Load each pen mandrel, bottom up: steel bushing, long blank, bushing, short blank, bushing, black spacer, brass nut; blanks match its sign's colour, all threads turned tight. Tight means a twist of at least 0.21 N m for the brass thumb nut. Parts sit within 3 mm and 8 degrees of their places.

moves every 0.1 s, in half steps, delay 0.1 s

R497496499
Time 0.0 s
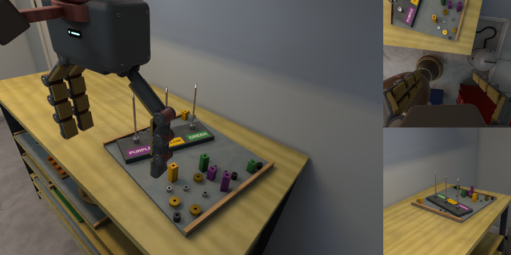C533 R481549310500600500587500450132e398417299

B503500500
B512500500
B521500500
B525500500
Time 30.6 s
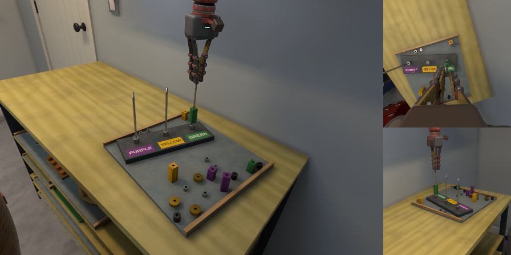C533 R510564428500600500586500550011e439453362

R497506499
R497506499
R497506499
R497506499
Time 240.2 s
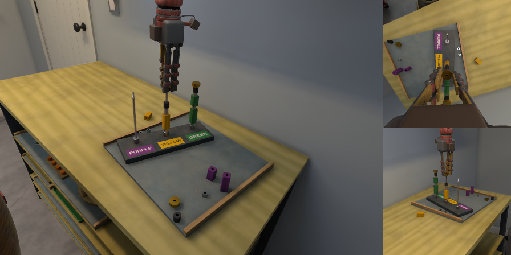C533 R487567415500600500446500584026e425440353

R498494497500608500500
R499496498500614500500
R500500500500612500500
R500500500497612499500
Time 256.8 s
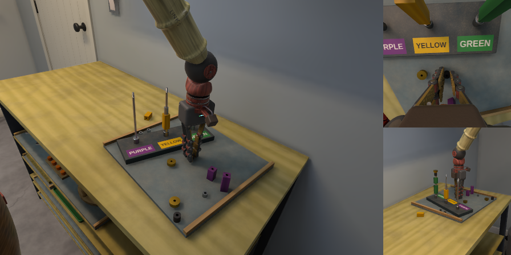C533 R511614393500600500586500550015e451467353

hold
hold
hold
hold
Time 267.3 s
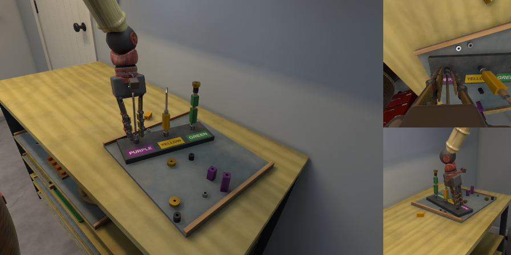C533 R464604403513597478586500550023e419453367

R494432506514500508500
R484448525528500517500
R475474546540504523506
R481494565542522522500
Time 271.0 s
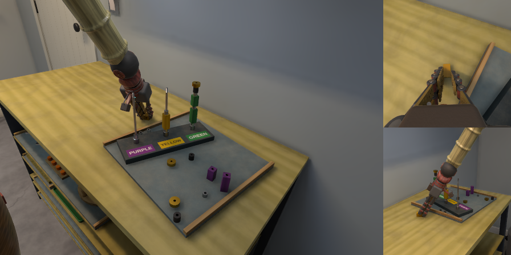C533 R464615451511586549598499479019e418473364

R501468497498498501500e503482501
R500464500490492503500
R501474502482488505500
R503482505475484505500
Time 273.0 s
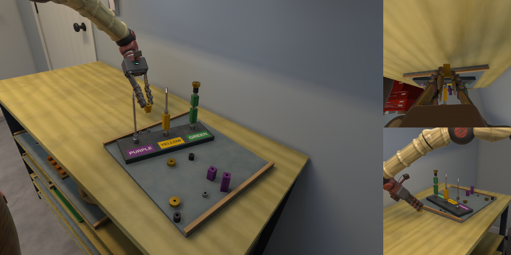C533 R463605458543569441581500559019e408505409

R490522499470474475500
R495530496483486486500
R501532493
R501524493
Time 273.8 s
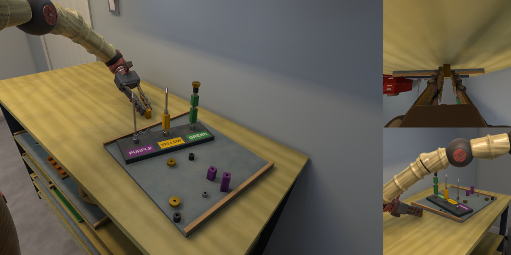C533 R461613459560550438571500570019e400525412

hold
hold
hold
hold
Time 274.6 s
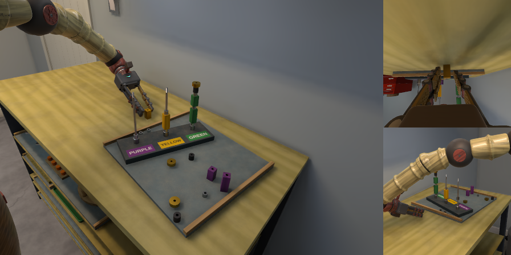C533 R461614459560551438571501570035e400525412

hold
hold
hold
R501494493
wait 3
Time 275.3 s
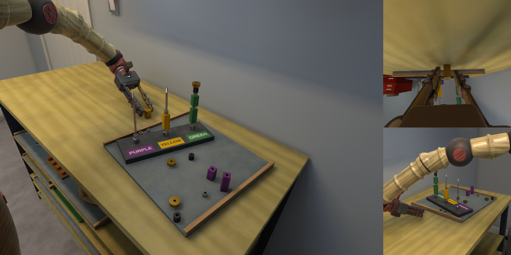C533 R461613459560551438571501570035e400524412

R491484505
R482472512
R479460516506500503500
R485456510513500511500
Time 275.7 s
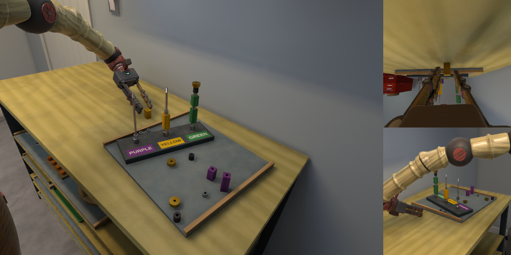C533 R459611461560551438571501570035e399524413

R497454504524500523500
R503458494535500533500
R508462489543502540500
R508464486547502543500
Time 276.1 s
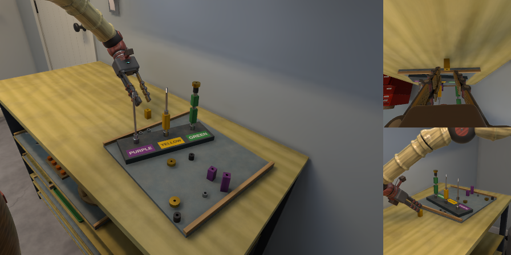C533 R458603462550570450571500571035e401502410

R511466487546502545500
R511468487546500545500
R511470487546500545500
R512470484545502544500
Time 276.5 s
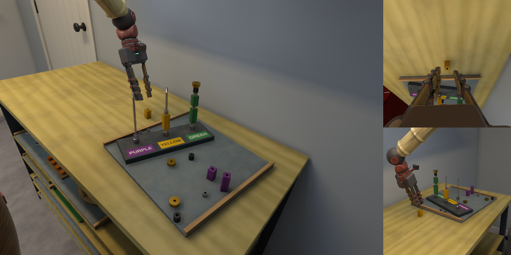C533 R460597459524594476571499570035e411475397

R513470486538502536500
R510474490528500526500
R504486495516500516500
hold
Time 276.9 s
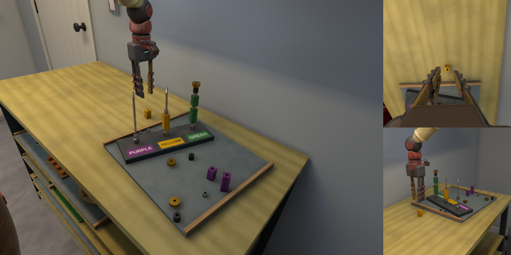C533 R462592457503600499571499570035e419461384

hold
hold
hold
R503508489500500500494
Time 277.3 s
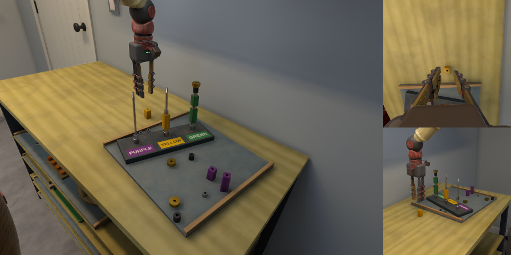C533 R462593457501600500572499570035e420461383

R507524484
R510540481
R510544485
R508536489
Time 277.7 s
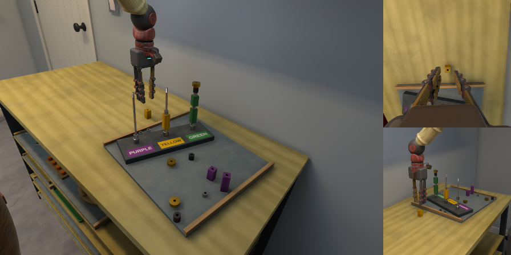C533 R464598455500600500572500570034e422463383

R503522494
R500508496
hold
hold
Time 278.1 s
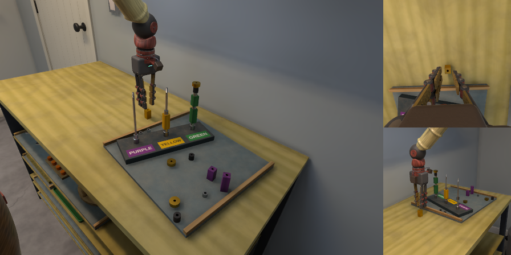C533 R464603454500600500572500570029e423466384

hold
R501496497
hold
hold
R502496499
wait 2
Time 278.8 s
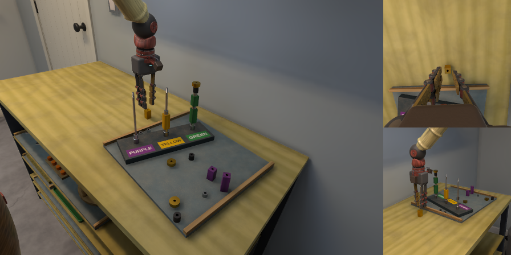C533 R464603454501600500572500570029e423466384

hold
R499516498
R500534500
R499550498
R502546499500500500484
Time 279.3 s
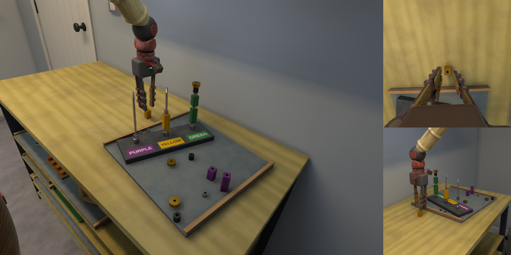C533 R464607455500600500572500570029e424469386

R501536497
R501518497
R500506496
hold
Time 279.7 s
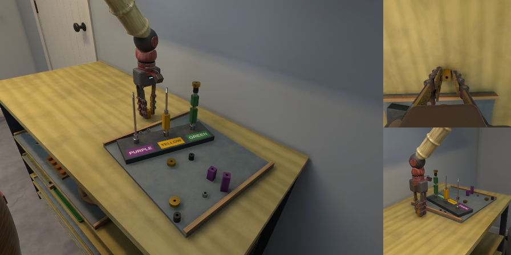C533 R465615455500600500572500570029e425474388

hold
hold
hold
hold
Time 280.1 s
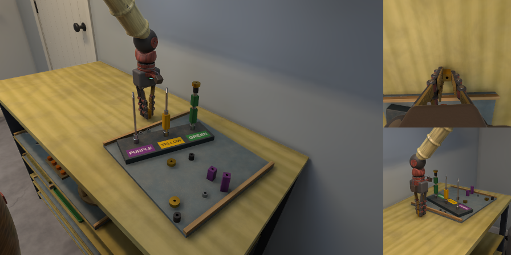C533 R465615455500600500572500570019e425474388

hold
R500478496
R502456492
R510426481
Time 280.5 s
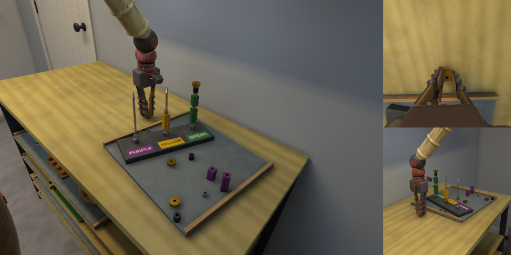C533 R465615455500600500572500570019e425474388

R517408465
R526398456500506500500
R531398449500510500500
R531402444498514501500
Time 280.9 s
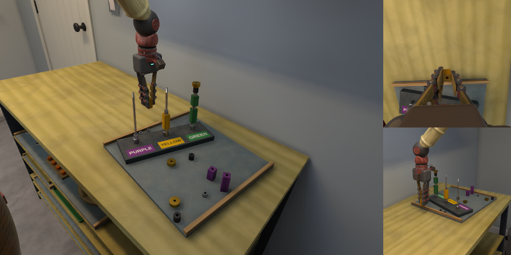C533 R468598449501600501573499569019e424461380

R532402446498514501500
R529402445498516501500
R531402444498518501500
R531408444498516501500
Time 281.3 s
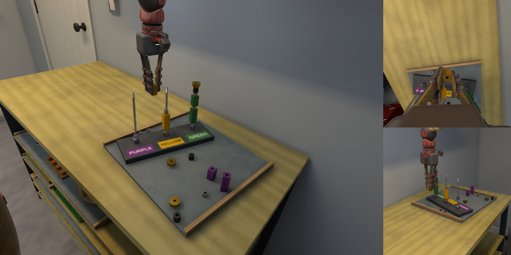C533 R474579439501600501579499561019e423448369

R531418441498514501500
R535438435500512500500
R537460431500510500500
R535482435
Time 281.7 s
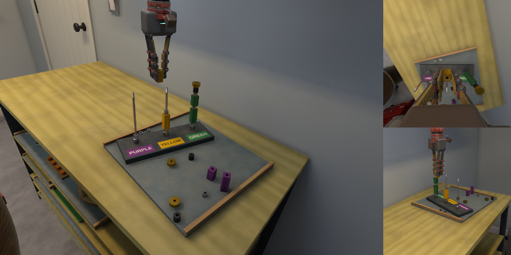C533 R480563427501600501585499553019e422438358

R530496447498502501500
R519504464
R511504478
R501500490
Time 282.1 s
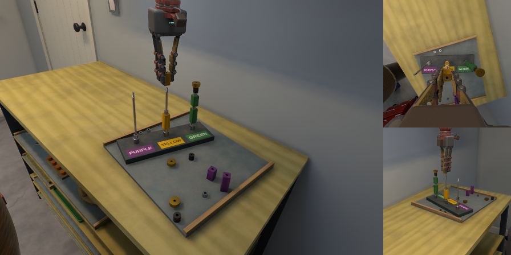C533 R487561416500600501586500551019e424436352

hold
hold
hold
R499496498
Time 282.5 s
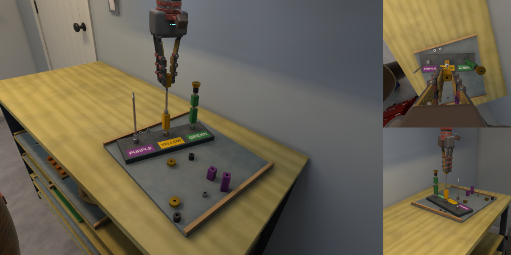C533 R487562415500600500586500551019e424436352

hold
hold
R497498499
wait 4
R496500497499500498500
R496502497
R496506497499500498500
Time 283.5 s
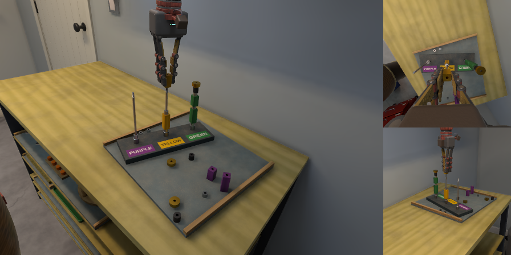C533 R487562415500600500586500551019e424436352

R499506498
R499508498
R499508498
R496508497
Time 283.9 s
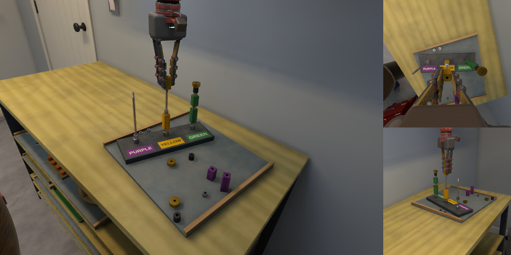C533 R487564415501600500586499551019e425437353

R496506497
R497506499
R499506498
R499508498
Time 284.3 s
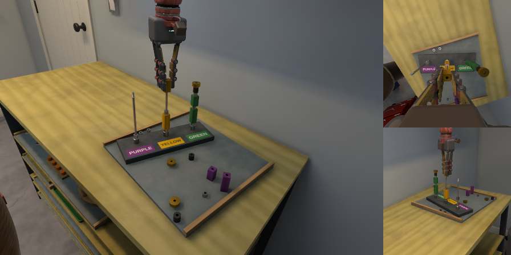C533 R487566415501600500586499551019e425438353

R499504498
hold
hold
hold
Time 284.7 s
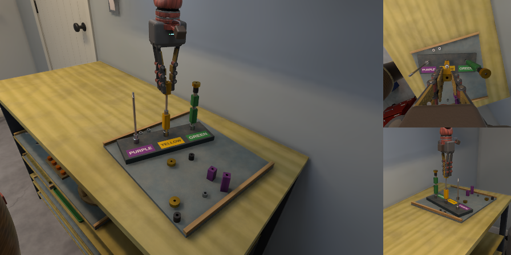C533 R487568415501600500586499551019e426439354

hold
R497512499
R497528499
R496548497
R499556498
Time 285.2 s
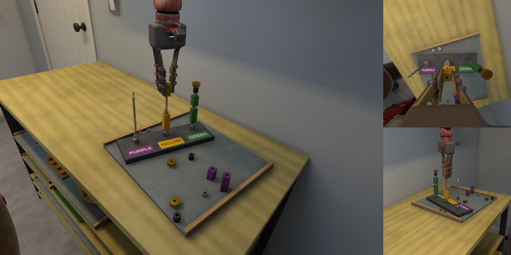C533 R487570415501600500586499551019e427440355

R498552497
R498538497
R496522497
R496512497500500500510
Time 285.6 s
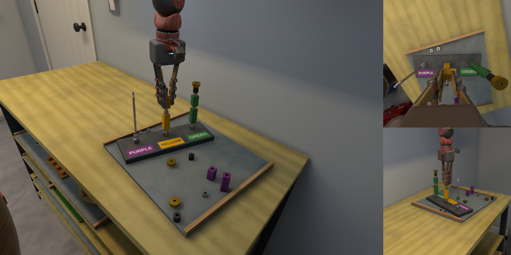C533 R487581415501600499586500551019e430445358

R497504499
hold
hold
hold
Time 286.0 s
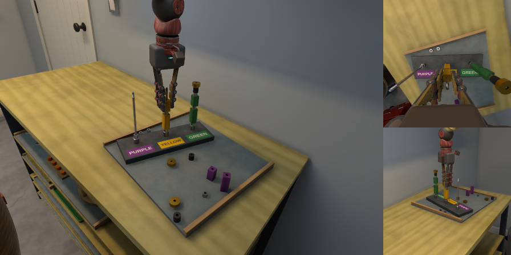C533 R487583415501600499586500551024e430446358

hold
hold
hold
R508494482
R520490462
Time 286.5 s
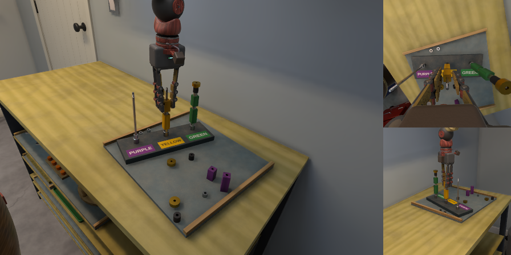C533 R487583415501600499586500551029e430446359

R533490436
R541494418500502500494
R550508404
R554518399
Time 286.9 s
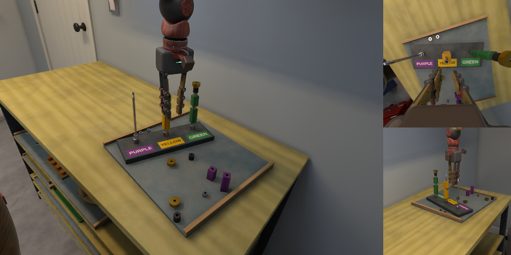C533 R494582402500600499587500550029e433444353

R555520396
R554516395
R554512395
R552512396501500497500
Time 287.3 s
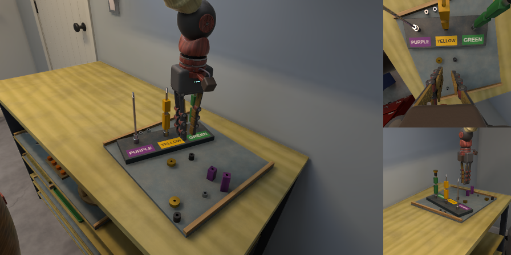C533 R506587381500600500587500550023e440445343

R550516401
R545524409
R537546427
R525564447
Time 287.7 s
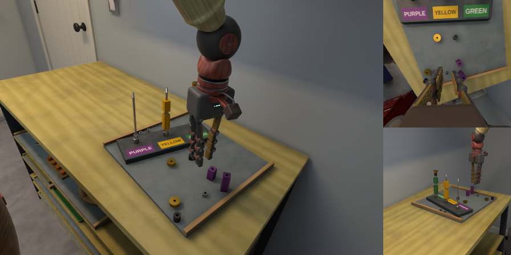C533 R517591362501600501587499550023e447447334

R513568470
R503560485
R497542495
R497522499
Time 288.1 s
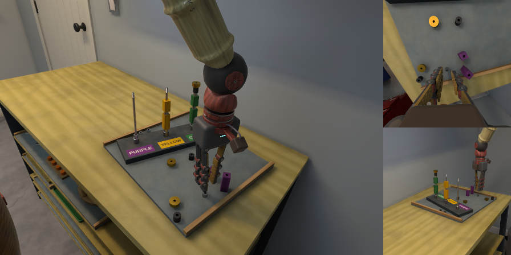C533 R520605356500600500587500550023e455456332

R497506499
R497500499500500500500
hold
hold
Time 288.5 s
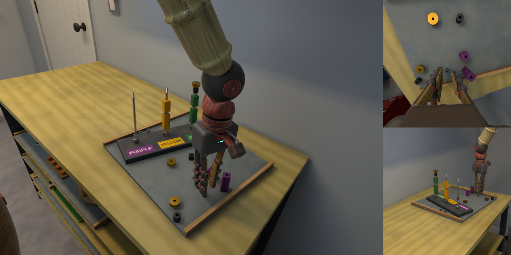C533 R520607356501600500587499550023e456458332

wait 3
R496496500
hold
R496496500
hold
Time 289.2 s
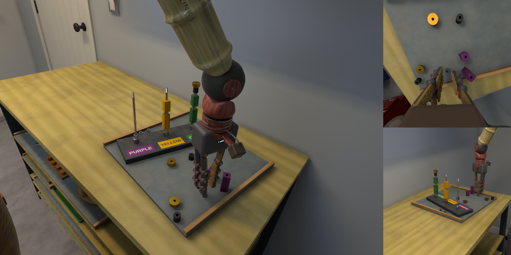C533 R520607356501600500587499550023e456458332

hold
R497508499
R497520499
R497528499
R500526500500500500485
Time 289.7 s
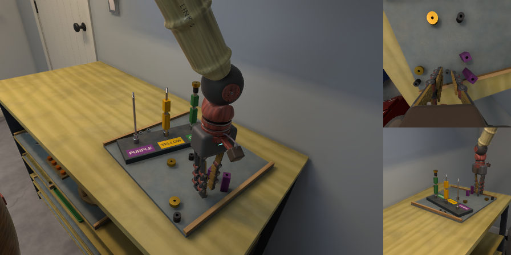C533 R520610356501600500587499550023e457459333

R497520499
R497512499
hold
hold
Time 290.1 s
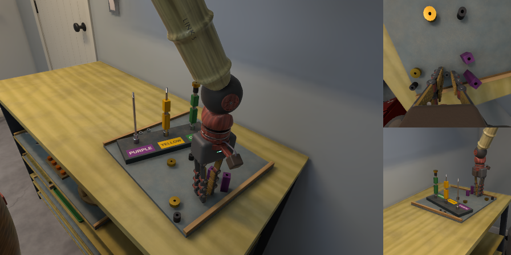C533 R520615356500600500587500550017e459463333

hold
hold
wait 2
R495476503
R490452510
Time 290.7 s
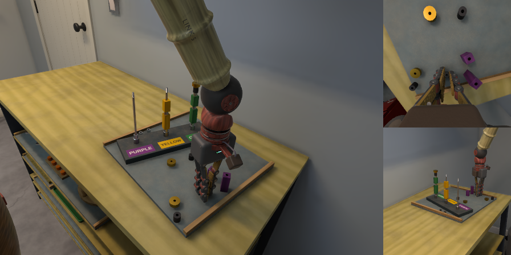C533 R520615356500600500587500550010e459463333

R483424530
R470414549
R463412566
R458418573
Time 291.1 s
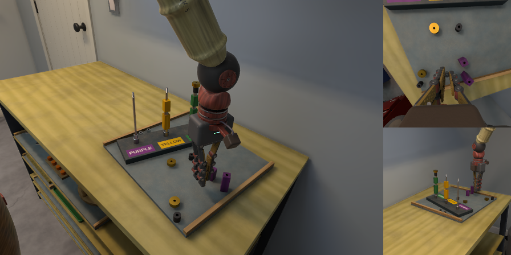C533 R517603361501600500587499550010e452454335

R459420575
R458422573
R457422574
R457420574
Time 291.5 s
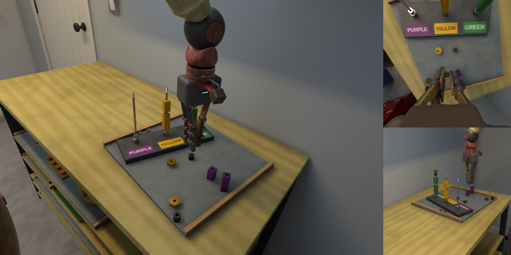C533 R509587376501600500587499550010e442445340

R458420576
R458422576
R458428576
R458438573
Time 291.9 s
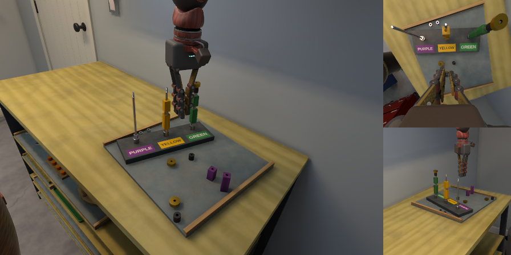C533 R500572392501600500587499550010e432438343

R456458573
R458472573
R463490566
R470500553
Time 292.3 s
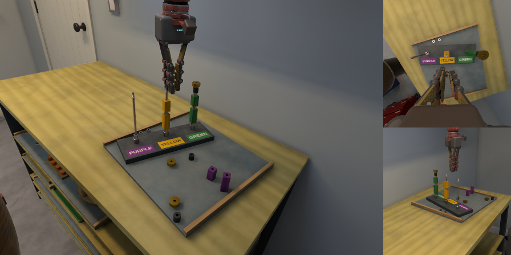C533 R492562407501600500587499550010e426436348

R477504533
R486500519503500501500
R492498507
hold
